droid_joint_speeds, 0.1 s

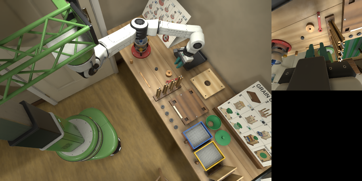R joints -15 77 88 60 -86 -102 -29, 831 -170 188, -32 10 -94, -29 -96 0, 21. Torso joints 509. Base. Camera 295 -491 1203, 19 32 -93, 80 -60 -4

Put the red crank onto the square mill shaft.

[0.28, -0.23, 0.01, -0.46, 0.15, 0.20, 0.19, 0.78, -0.001, 0.000, 0.000, 0.00]
